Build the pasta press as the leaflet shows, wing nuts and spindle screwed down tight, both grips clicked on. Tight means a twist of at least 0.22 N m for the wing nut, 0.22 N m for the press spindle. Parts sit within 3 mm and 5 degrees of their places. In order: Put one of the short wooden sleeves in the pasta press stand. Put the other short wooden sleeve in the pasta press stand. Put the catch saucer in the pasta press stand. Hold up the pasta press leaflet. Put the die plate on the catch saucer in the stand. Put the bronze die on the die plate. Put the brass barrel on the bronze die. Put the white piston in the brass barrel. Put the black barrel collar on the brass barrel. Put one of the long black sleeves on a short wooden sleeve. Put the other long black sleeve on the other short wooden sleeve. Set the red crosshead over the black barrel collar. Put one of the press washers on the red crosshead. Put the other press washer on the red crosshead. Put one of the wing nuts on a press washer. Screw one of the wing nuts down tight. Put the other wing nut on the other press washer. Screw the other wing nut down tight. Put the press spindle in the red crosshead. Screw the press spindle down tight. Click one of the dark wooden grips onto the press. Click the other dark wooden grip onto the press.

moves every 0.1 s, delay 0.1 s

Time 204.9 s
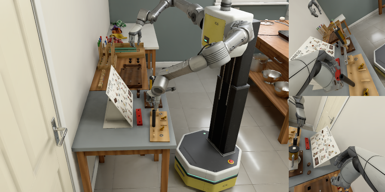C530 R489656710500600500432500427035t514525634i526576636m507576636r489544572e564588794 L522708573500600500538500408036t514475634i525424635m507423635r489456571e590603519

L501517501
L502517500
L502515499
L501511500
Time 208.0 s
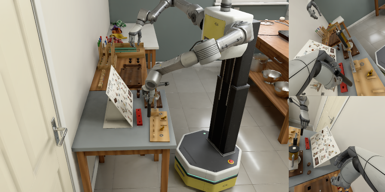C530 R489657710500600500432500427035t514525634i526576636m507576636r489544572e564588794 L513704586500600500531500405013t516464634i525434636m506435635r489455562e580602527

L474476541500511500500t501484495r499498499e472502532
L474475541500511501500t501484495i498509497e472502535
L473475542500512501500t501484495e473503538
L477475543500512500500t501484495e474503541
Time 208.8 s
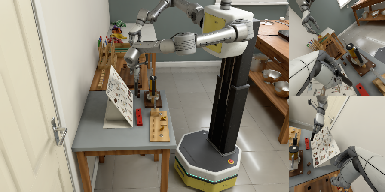C530 R489657711500600500432500427035t514525634i526576636m507576636r489544572e564588794 L492684622500600500498500400013t516464634i526435636m506435635r488453560e559602555

L517472545501512500500t501484495e489487526
L524474543500512500500t500484495
L528476542500512500500t500484495
L529475541500512500500t500484495
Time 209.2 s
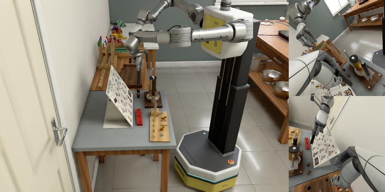C530 R489656710500600500432500427035t514525634i526576636m507576636r489544572e564588794 L498673641500600500481500402013t516464634i526435636m506435635r488453560e555596565

L530476541501512500500t500484495e493487523
L530476541501511500500t500484495
L530476541500510500500t500484495
L530477539500509499500t500484495
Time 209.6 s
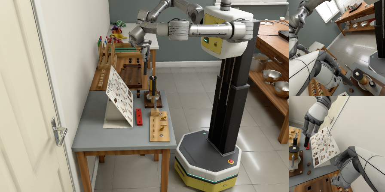C530 R489656710500600500432500427035t514525634i526576636m507576636r489544572e564588794 L509663658500600500464500407013t516464634i526435636m506435635r488453560e553589573

L527480535500508499500t500484495e496491525
L520490526501505500500t500484495e497493520
L513500515t500484495e498499512
L506503506t500484495
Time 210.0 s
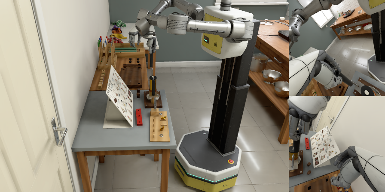C530 R489656711500600500432500427035t514525634i526576636m507576636r489544572e564588794 L519656673500600500454500411013t516464634i526435636m506435635r488453560e551584582

Lt500484495
Lt500484495
L502499499t500484495
Lt500484495
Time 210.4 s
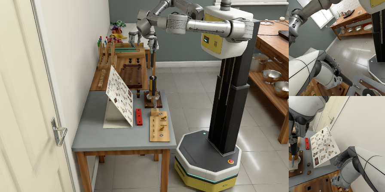C530 R489656710500600500432500427035t514525634i526576636m507576636r489544572e564588794 L520657675500600500454500411013t516464634i526435636m506435635r488453560e551584583

L502501500500500499500t500484495m500507497
L501502499501500497500t500484495
L500503499501501497500t500484495
L499503499501500498500t500484495
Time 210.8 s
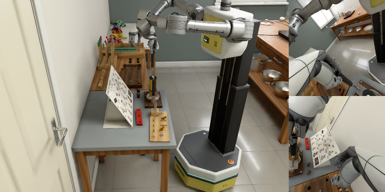C530 R489656711500600500432500427035t514525634i526576636m507576636r489544572e564588794 L521658675502600501454502411013t516464634i526435636m506435635r488453560e551586583

L501506499500500499500t500484495
L502509499t500484495
L502510499t499484495
L502510499t499484495
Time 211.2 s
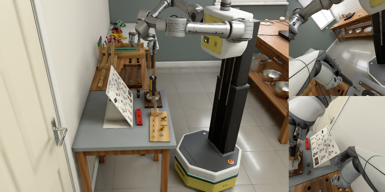C530 R489656710500600500432500427035t514525634i526576636m507576636r489544572e564588794 L520660675504600501454503411013t516464634i526435636m506435635r488453560e551589583

L502511499t499484495
L502510500t499484495
L501506500t499484495
Lt499484495
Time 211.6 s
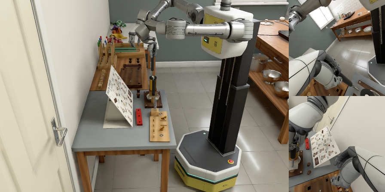C530 R489656710500600500432500427035t514525634i526576636m507576636r489544572e564588794 L520665675504600501454503411013t516464634i526435636m506435635r488453560e550592584

Lt499484495
L502498499t499484495
Lt499484495
Lt499484495
Lt499484495
L501498499t499484495
Lt499484495
Lt499485495
Lt499485495
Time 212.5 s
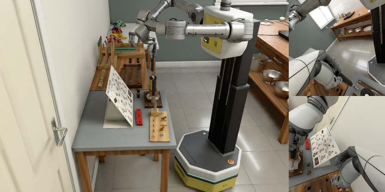C530 R489656710500600500432500427035t514525634i526576636m507576636r489544572e564588794 L520665675504600501454503411013t516464634i526435636m506435635r488453560e550593584

Lt499484495
L502505499t499484495i498510497e499504504
L502515499t499484495e498509506
L502528500t499484495e498519507
L502540500t499484495e499529507
L502546499t499484495e499531510
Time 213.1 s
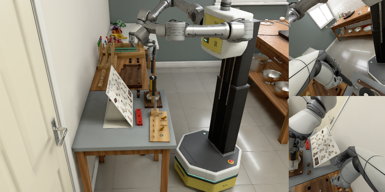C530 R489656710500600500432500427035t514525634i526576636m507576636r489544572e564588794 L520672675504600501454503411013t516464634i526435636m506435635r488453560e550596585

L501544499t499484495e500531510
L502538499t499484495e501527509
L502529499t499484495i498510496e501522508
L502520499t499484495
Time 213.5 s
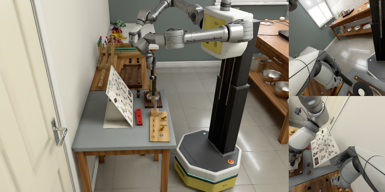C530 R489656711500600500432500427035t514525634i526576636m507576636r489544572e564588794 L520690675505600501454503411013t516464634i526435636m506435635r488453560e550608587

L502515499t498484495
L501509499t498484495
Lt498484495
Lt498484495
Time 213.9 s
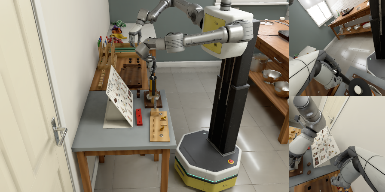C530 R489656711500600500432500427035t514525634i526576636m507576636r489544572e564588794 L520697675504600501454503411013t516464634i526435635m506435635r488453560e551613589

Lt498484495
Lt498484495
Lt499492498i499505499m500503499
Lt500501500i500501500m500501500
Li500499500m500499500
hold
Lt500501500i500499500m500499500
Li500499500m500499500
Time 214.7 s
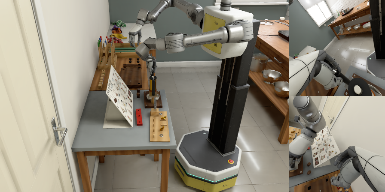C530 R489656711500600500432500427035t514525634i526576636m507576636r489544572e564588794 L520697675504600501454503411017t516466634i526433636m506434636r488453560e551613589

Lt499505500i500495500m500495500
L502499500t499508500i499491499m500490499r500502505
Lr500501505
Li500496500m500495500r501501506
